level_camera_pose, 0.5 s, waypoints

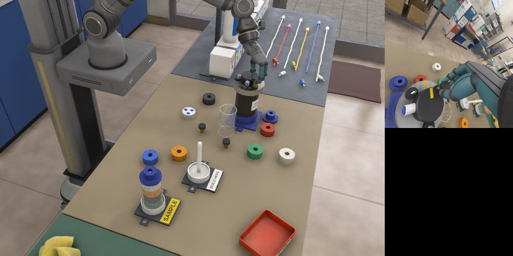R 211 629 962, -1 100 0, 42 1 -91, 17, tips 13 24 104, 18 54 106, 3 54 105. Base. Camera 830, 1 66 75, 100 -1 0
R553657490499600500542501409017t500500500i500500500m500500500 B500500500

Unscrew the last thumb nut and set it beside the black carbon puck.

R553657491499600500600501495002t502515496i499489497m500497499
